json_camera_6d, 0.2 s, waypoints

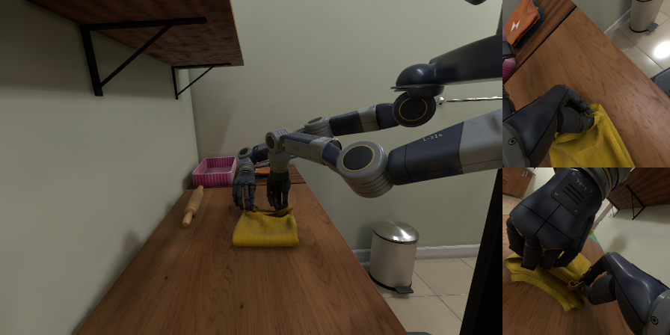R -6 139 811, 2 98 -20, -8 -20 -98, 0, tips 15 38 124, 22 51 126, 7 50 125, -13 47 121, -28 49 109. L 115 135 801, 5 99 -15, -3 -15 -99, 0, tips 15 -40 125, 21 -55 126, 2 -53 126, -13 -47 122, -28 -50 109. Base. Camera 394, -5 -96 -27
{"right": {"position": [-0.006, 0.139, 0.811], "rotation": [0.996, -0.037, -0.078, -0.084, -0.197, -0.977], "gripper": 0.000, "thumb": [0.015, 0.038, 0.124], "index": [0.022, 0.051, 0.126], "middle": [0.007, 0.050, 0.125], "ring": [-0.013, 0.047, 0.121], "little": [-0.028, 0.049, 0.109]}, "left": {"position": [0.115, 0.135, 0.801], "rotation": [0.999, -0.049, -0.019, -0.026, -0.145, -0.989], "gripper": 0.000, "thumb": [0.015, -0.040, 0.125], "index": [0.021, -0.055, 0.126], "middle": [0.002, -0.053, 0.126], "ring": [-0.013, -0.047, 0.122], "little": [-0.028, -0.050, 0.109]}, "base": [0.000, 0.000, 0.000]}

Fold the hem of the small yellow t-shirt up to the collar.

{"right": {"position": [-0.005, 0.137, 0.815], "rotation": [0.996, -0.036, -0.078, -0.083, -0.153, -0.985], "gripper": 0.000, "thumb": [0.016, 0.039, 0.122], "index": [0.021, 0.058, 0.125], "middle": [0.004, 0.059, 0.125], "ring": [-0.013, 0.060, 0.122], "little": [-0.029, 0.065, 0.110]}, "left": {"position": [0.115, 0.133, 0.803], "rotation": [0.998, -0.050, -0.023, -0.028, -0.106, -0.994], "gripper": 0.000, "thumb": [0.016, -0.040, 0.121], "index": [0.021, -0.060, 0.124], "middle": [0.003, -0.061, 0.124], "ring": [-0.013, -0.063, 0.123], "little": [-0.029, -0.064, 0.110]}, "base": [0.000, 0.000, 0.000]}
